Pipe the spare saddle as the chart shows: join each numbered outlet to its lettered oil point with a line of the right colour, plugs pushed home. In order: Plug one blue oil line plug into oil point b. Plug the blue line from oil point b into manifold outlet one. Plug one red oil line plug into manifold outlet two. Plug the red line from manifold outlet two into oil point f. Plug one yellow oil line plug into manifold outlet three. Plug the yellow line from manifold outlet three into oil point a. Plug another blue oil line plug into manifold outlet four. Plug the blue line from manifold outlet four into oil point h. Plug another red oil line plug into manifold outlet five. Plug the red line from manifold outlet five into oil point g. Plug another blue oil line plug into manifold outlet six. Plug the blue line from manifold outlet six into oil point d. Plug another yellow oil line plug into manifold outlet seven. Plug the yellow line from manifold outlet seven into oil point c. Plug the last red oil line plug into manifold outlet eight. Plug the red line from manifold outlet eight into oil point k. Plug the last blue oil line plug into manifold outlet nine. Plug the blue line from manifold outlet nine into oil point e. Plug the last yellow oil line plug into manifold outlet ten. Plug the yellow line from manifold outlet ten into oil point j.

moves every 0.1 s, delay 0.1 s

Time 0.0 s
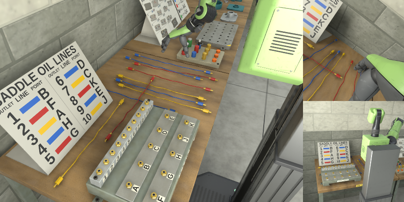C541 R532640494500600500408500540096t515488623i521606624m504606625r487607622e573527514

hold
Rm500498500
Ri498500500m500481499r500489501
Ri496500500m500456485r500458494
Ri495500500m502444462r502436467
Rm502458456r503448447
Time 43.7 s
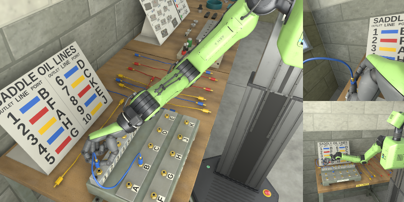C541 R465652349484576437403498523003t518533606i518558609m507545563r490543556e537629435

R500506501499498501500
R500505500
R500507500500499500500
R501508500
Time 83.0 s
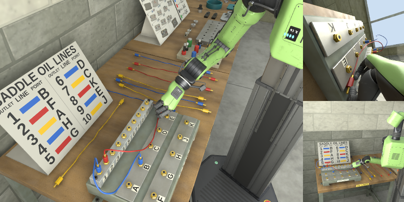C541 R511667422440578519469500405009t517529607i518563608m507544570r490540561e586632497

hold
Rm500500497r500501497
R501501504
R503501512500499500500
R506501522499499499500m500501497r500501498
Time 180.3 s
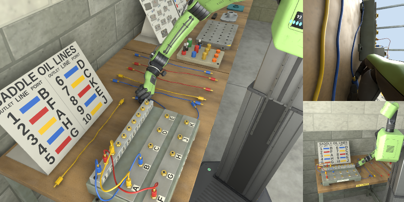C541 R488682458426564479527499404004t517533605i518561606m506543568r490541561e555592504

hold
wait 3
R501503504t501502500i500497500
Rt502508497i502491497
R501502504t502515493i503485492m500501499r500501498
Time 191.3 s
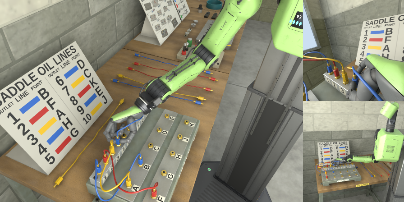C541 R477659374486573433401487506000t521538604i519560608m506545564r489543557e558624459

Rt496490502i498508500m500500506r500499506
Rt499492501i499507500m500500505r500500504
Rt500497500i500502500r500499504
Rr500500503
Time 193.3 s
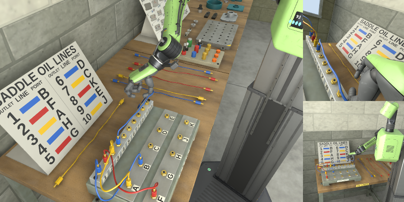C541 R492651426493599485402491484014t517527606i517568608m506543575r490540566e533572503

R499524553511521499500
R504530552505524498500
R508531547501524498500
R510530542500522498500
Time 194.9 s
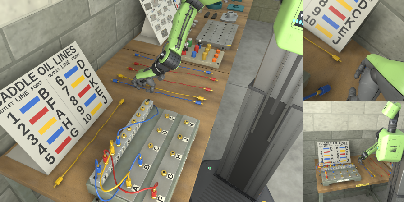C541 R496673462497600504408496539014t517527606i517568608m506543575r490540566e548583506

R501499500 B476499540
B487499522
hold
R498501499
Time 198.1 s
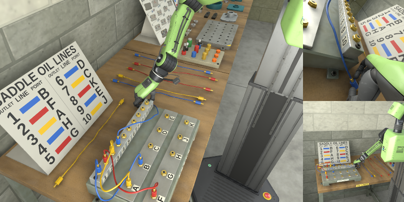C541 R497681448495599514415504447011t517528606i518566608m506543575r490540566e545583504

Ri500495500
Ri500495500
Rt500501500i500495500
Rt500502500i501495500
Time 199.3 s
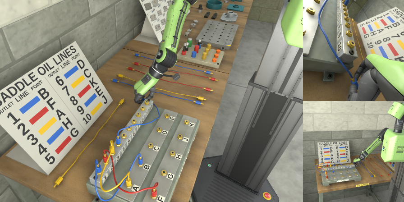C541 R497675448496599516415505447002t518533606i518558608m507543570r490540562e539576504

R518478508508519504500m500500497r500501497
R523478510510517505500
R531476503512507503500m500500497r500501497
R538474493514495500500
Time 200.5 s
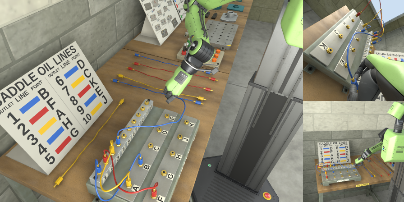C541 R525655429475590535447517417003t518533606i518558608m507544563r490543555e551589505

R508501464496472507500
R508502466495474508500
R509504467495476510500
R509506468495478512500
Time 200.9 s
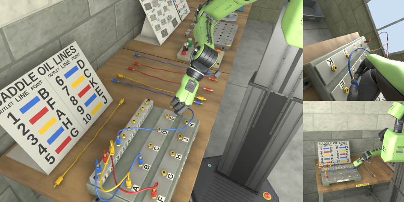C541 R528656413455588516482508402003t518533606i518558609m507544563r490543555e563600501

R509508472495481512500
R510510477495485511500
R509512483497490509500
R508512488498493507500
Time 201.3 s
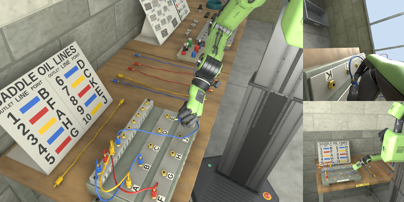C541 R531659401439579497506501400003t518533606i518558609m507544563r490543555e580610495

R505513494499496504500
R502515499
R500515501
R500512502
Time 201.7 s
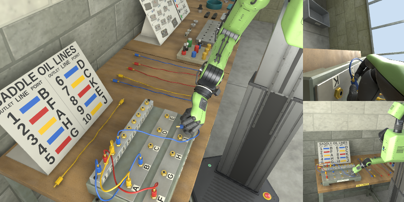C541 R532665398435576493511500401003t518533606i518558609m507544563r490543555e588614491

R501507501
hold
hold
hold
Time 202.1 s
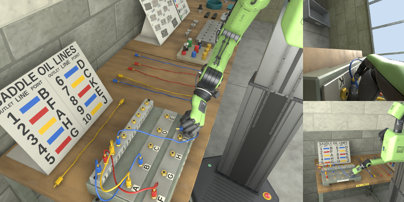C541 R532667398435576493511500401003t518533606i518558609m507544563r490543555e589615490

R500502501500495505500t500504498i501494496m500501500
R500502501499491510500t500503499
R501502501498489512500i501495497r500500501
R501502501497490512500t500502499m500500501
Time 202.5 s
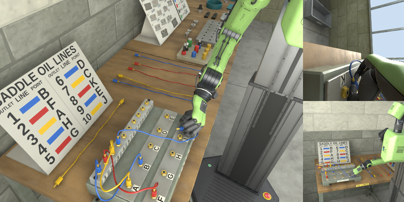C541 R532667398429569486519500402003t518533606i518558608m507545563r490543555e590614491

R500501501498494508500i501496498m500499502r500499502
Rm500499503r500499502
Rt501501500r500499502
R500501500m500500502
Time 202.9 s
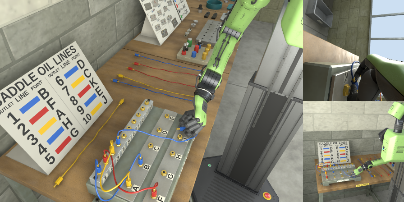C541 R532667398424562479527499404003t518533606i518558608m507544565r490542558e591612493

R500499500t500504498i501494497m500500502r500500502
R503487501501499499500t501510495i502489494
R504474501500499498500t501517490i503483489m499500500
R502471496496504491500t502520488i504481487m500500498r500500498
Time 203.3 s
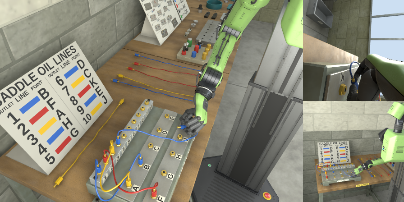C541 R533663398425563479527500404003t518533606i519558608m507544567r490542560e590612494

R497476490491510484500i504480487m500500497r500501497
R494481485489514481500
R493485484488516480500m500501498r500501498
R493486484488517480500m500501498
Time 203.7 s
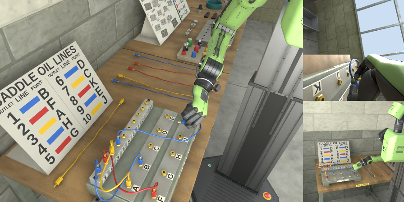C541 R532654394438576480510483402002t518533607i518558609m506544564r490543557e583610495

R493487486488517480500
R494487486487517481500
R493488486487517481500
R493488486487517481500
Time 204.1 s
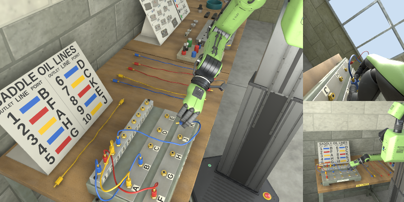C541 R530649388458588479478467408003t518533607i518558609m506545563r490543556e578613491

R493488486487517481500
R493488487487518481500
R493488487487518481500
R493488488487518481500
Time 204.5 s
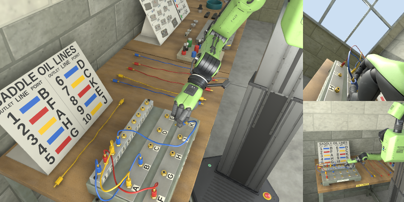C541 R528644382477593470446462425003t518533607i518558609m506545563r490543556e574616486

R493489488487518481500
R493489488487518482500
R493488488487518482500
R493488489486518482500
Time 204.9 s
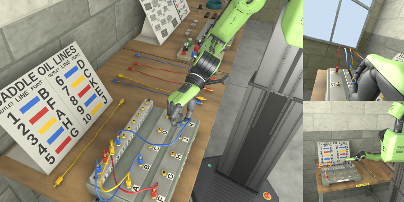C541 R526639377494590456419469450003t518533607i518558609m506545563r490543556e571619480

R493489490486518482500
R493489491486517482500
R493492491486517483500
R494507492488514484500
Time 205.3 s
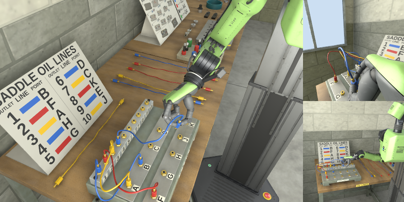C541 R523634372503579439403486478003t518533607i518558609m506545563r490543556e569621475

R495525495490510487500
R498539499494504493500
R500546503498499498500
R500542503
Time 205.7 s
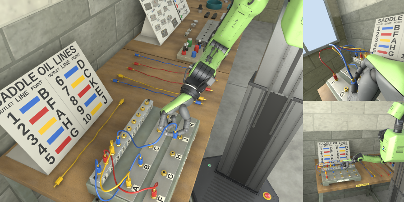C541 R522646370507570429401500490003t518533607i518558609m506545563r490543556e573623473

R500532502500499500500
R500517501
hold
R500500500
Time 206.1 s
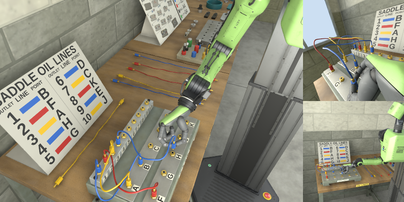C541 R522658370509570429401500488003t518533607i518558609m506545563r490543556e577623473

hold
hold
hold
hold
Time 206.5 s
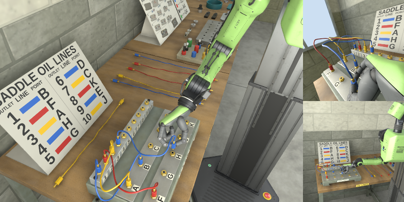C541 R522658371509570429401500488003t518533607i518558609m506545563r490543556e577623473

R501503499496499501500
R501505498492498503500
R500506499493498502500
R500505500
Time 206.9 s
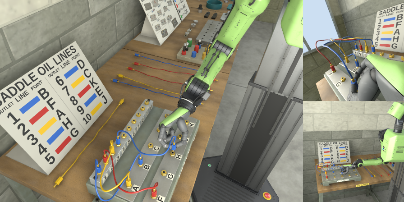C541 R522659370509565425401497486003t518533607i518558609m506545563r490543556e578623474

R500506500
R500507500
R500506499
R500505500501500500500
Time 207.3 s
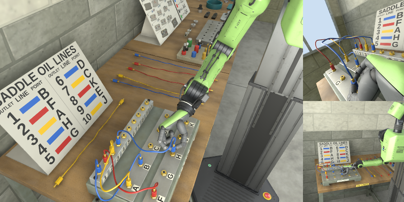C541 R522661370509564424401496486003t518533607i518558609m506545563r490543556e579623474

R500505500506499501500
R500504500511499501500
R500503500513498501500
R500502500512498502500
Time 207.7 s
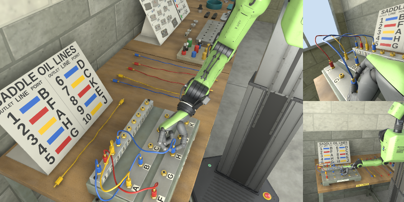C541 R522662370508571430401496484003t518533607i518558609m506545563r490543556e579624472

R501504502508498501500
R501506503
R501506503
R501506503t500520488i505480485
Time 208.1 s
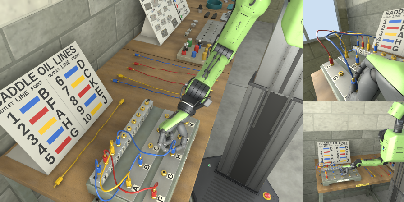C541 R522663370508577437402496482003t519534607i518558609m506545563r490543556e578625470

hold
hold
R500503502497501499500
R500501502494502499500t500521487i505479484
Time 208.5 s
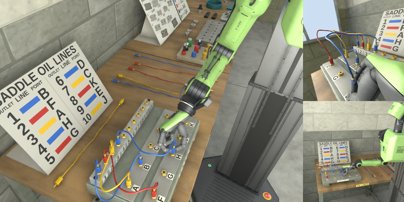C541 R522663370508577437402496482003t519534607i518558609m506545563r490543556e579625470

R500501502496501499500
R500503501
R500506502
R501510503
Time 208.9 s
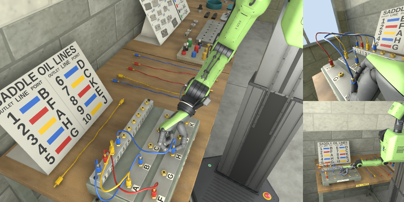C541 R522663370508573432402496483003t519534607i518558609m506545563r490543556e579624471

R501512503
R501513504501500499500
R501514503
R501514504
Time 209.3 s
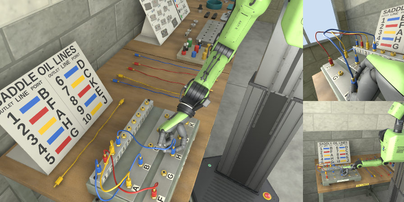C541 R522664370508573432402495483003t519534606i519558608m506545563r490543556e579624471

Rt501521487i504479485
hold
R500509502
R499505500
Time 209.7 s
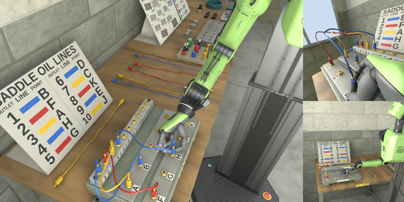C541 R522665370508573432402495483003t520534606i519558608m506545563r490543556e579624471

R499502500
R499501499
R500504500
R500508501
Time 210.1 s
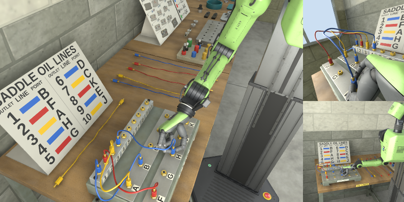C541 R522665370508574433402496483003t520534606i519558609m506545563r490543556e579624471

R500511502
R500512502
R500509501
R500506501
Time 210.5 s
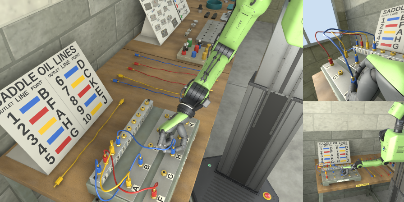C541 R522665370508573432402495483003t520534606i519558608m506545563r490543556e579624471

R499505500
hold
hold
Rt500511495i502488494
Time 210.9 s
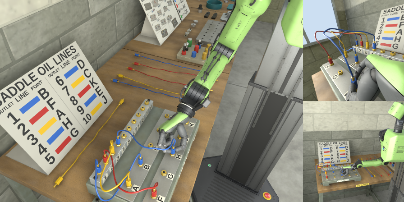C541 R522665370508573432402495483003t520534606i519558608m506545563r490543556e579624471

Rt501500500i500499500
R500505500t499498500i499501500
Rt499497501i498503500
Rt499496501i499504500
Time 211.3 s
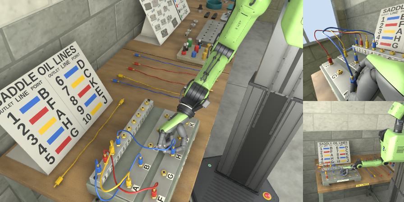C541 R522666371509574433402496483004t521533606i519559609m506545563r490543556e579624471

Rt499492500i499509499m500499503r500499502
Rt498495500m500499506r500498506
Ri499505500r500497507
Rt498500500i499501500m500500506r500498506
